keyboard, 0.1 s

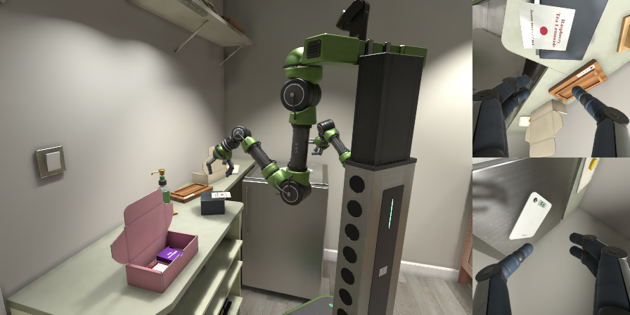R 459 331 1642, -40 49 77, -73 -68 6, 57, tips 0 -37 145, 12 36 146, -12 37 146. L -86 368 1261, -18 92 34, -98 -14 -14, 65, tips 0 42 145, 12 -41 146, -12 -41 147. Base. Camera 540, 0 23 97, 100 0 0

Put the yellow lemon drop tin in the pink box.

L> x1 B 0 0 -0.1
